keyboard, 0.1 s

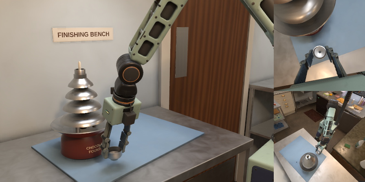R -76 369 752, -20 95 25, 79 0 61, 50. Base. Camera 444, 0 24 97, 100 1 0

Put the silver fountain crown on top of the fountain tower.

> a3 r23 w2 q1 x10
